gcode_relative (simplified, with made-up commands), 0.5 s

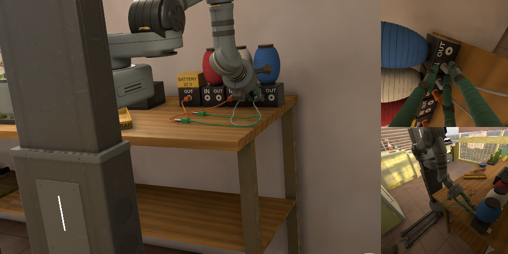R 639 -169 831, 85 3 -53, -23 -87 -43, 33. Base. Camera -817 -718 1127, 85 48 -24, 47 -88 -10

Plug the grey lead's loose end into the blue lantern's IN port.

G91 G1 X-24.1 Y6.6 Z19.9 A-0.1 B0.5 C3.5 S32.7
